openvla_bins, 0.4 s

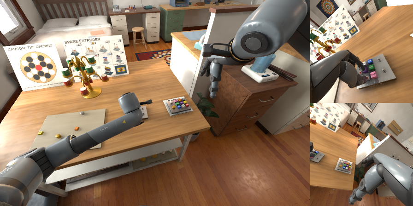R 184 -70 433, 0 70 72, 7 -72 69, 96, tips 17 -13 122, 29 106 124, 6 107 125, -18 107 121. L -129 51 723, 1 67 74, 42 67 -61, 7, tips 16 -30 123, 25 -62 124, 6 -44 75, -13 -40 66. Camera 1405, 0 -70 -72

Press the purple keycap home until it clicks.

128 128 128 128 128 128 255 128 128 128 128 128 128 128 128 128 128 128 128 128 134 135 128 127 128 20 128 128 128 128 128 128 128 128 128 128 128 128
